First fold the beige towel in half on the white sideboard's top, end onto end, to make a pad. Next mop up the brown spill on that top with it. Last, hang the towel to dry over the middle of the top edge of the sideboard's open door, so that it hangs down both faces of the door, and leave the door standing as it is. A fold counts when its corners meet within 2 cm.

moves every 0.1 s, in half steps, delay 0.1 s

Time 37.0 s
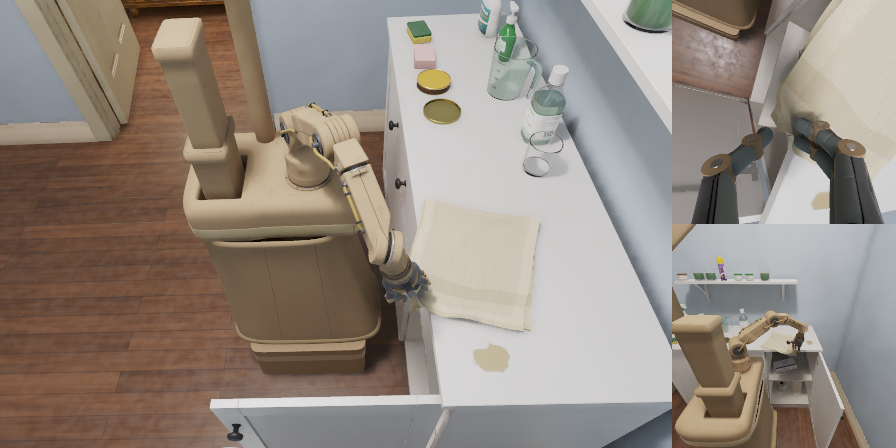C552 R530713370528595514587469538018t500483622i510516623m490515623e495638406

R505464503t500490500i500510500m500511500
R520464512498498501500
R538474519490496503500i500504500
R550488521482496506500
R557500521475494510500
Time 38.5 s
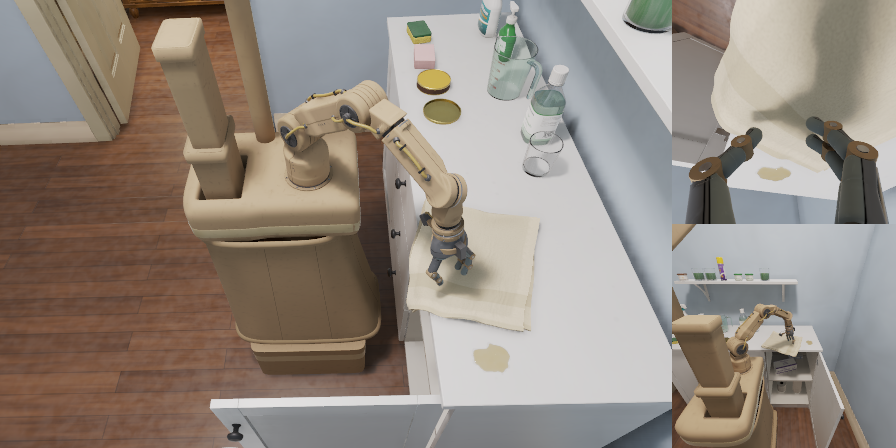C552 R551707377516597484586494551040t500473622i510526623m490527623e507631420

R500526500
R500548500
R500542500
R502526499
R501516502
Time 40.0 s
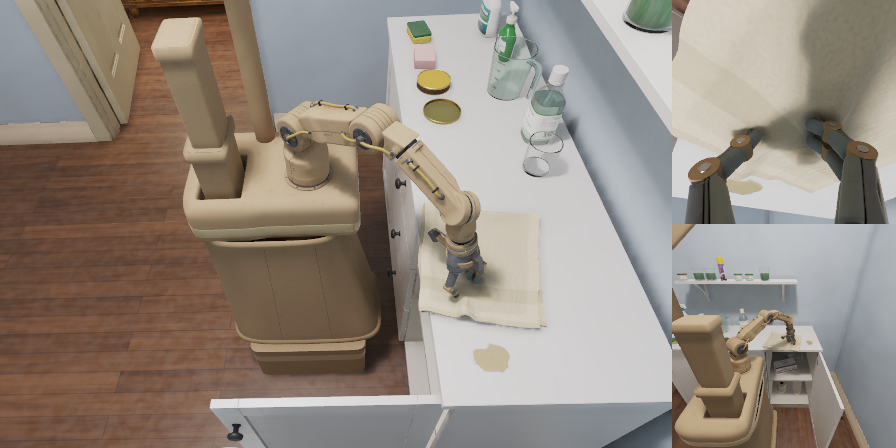C552 R561716376519597487575494566040t500472622i510526623m490527623e512642417

R531504494499484498500
R526504495500486497500i500502501
R522504495502490499500
R512498498499498498500
R504488502499506498500i500502500
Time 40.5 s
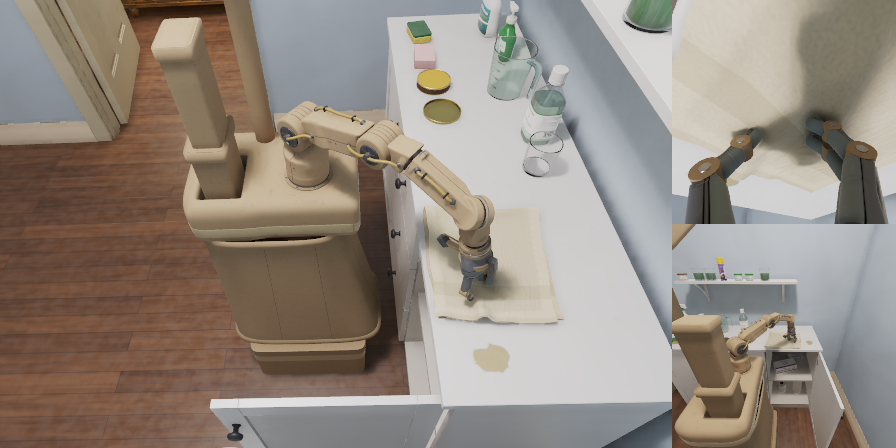C552 R567715375521597489567494574040t500472622i510526624m490527623e516650415

R501470504498514497500
R498460504498520497500
R497472502i500499499
R498490501
Ri500499500
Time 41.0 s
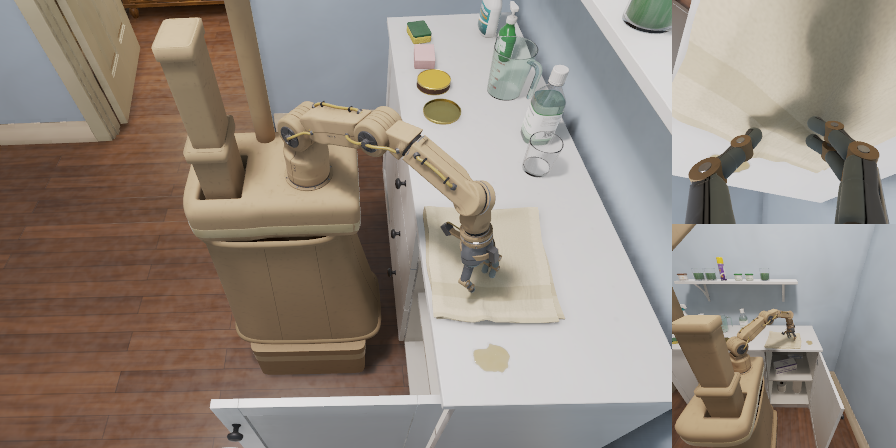C552 R567709375521597485574494567040t500472622i510527623m490527623e514644417

hold
R502500503502506499500t500499500i500501500m500501500
R507494525509538498500
R512486547516570500500t500498500i500501500
R515484557518582501500m500501500
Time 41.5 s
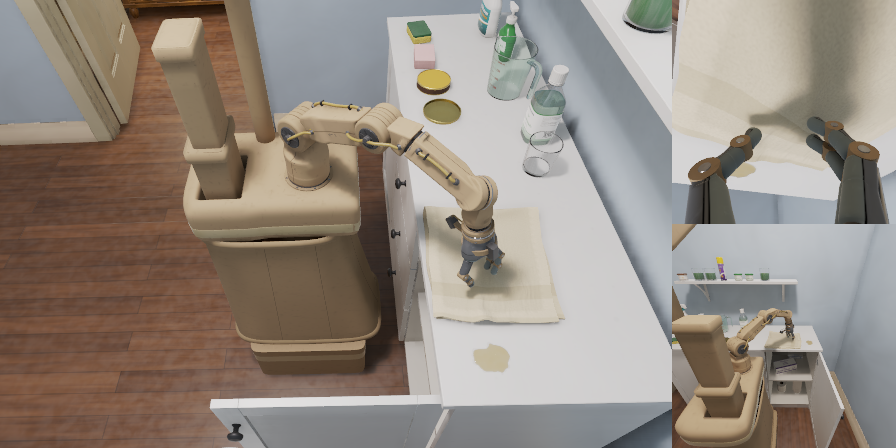C552 R568708379519597485586491551041t500472622i510528623m490527623e515643419

R515486557520584499500t500498500i500502500m500502500
R515486557523586500500
R513488558523586500500
R513490558520586499500t500499500m500501500
R513492558516588500500
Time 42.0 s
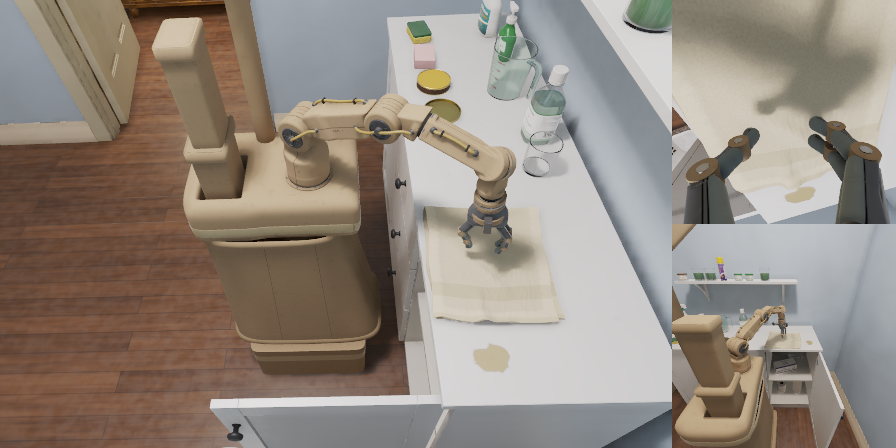C552 R571704395510599492595488471045t500470622i510529623m490529623e519643425

R513494558513588500500
R513494558510588500500
R512496557508588501500
R513498556508588501500
R515498557510588503500
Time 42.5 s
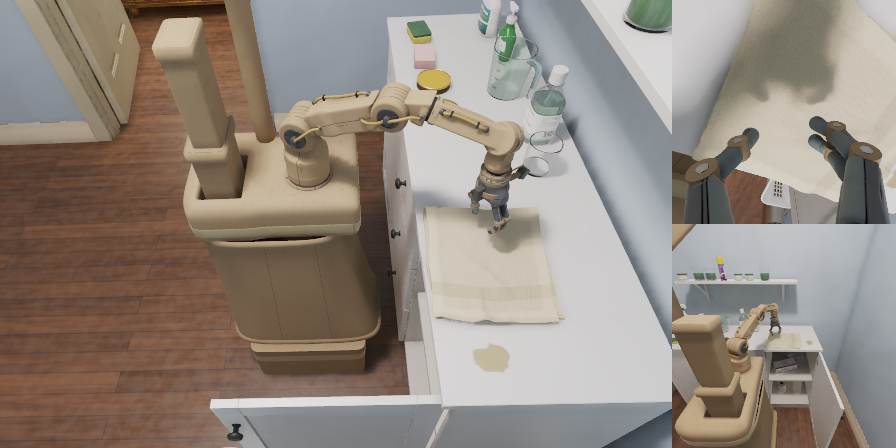C552 R575702412505600496542494409045t500470622i510529623m490529623e522642432

R513498556508582501500
R506500533506550501500
R502500509503518500500
hold
hold
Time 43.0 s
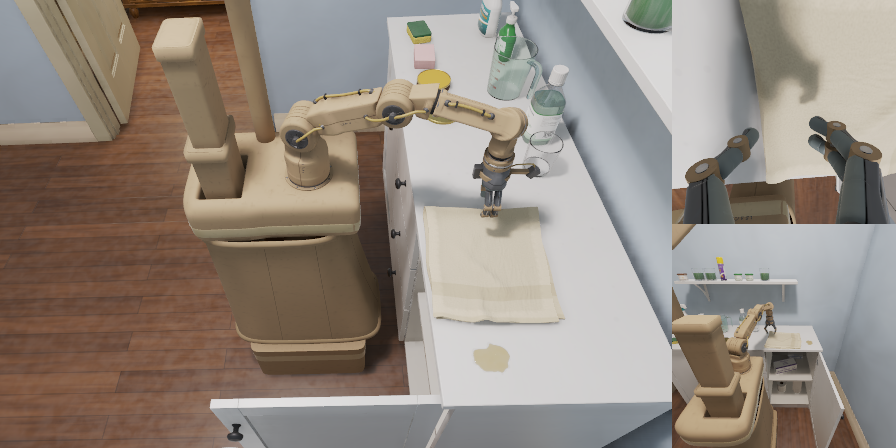C552 R577702421503600499496499400045t500470622i510529623m490529623e524643437

hold
hold
R500528500500500503500
R501554502499500506500
R501556502
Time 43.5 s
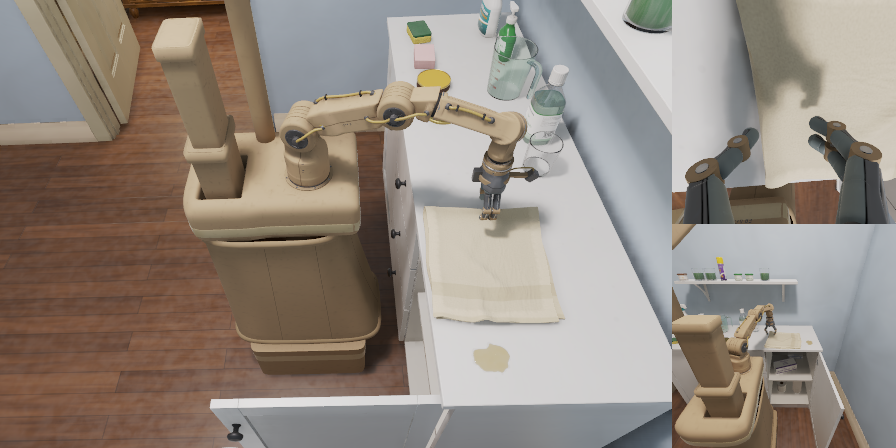C552 R577706421501600499496499400045t500470622i510529623m490529623e525644436

R502546499
R500536497500500500500
R499528498
R500516500
hold
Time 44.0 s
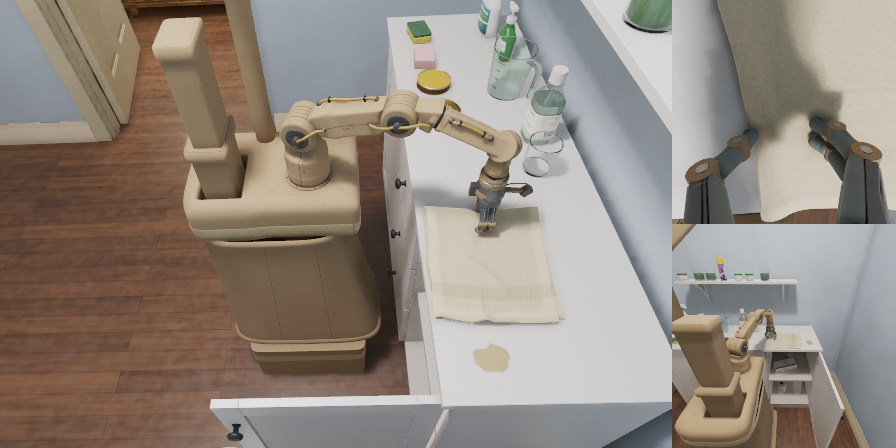C552 R577716421500600498496498400045t500470622i510529623m490529623e527649436

hold
hold
Rt500503500i500498500m500498500
Rt500505499i500497500m500497500
Rt500515497i500489499m500489499
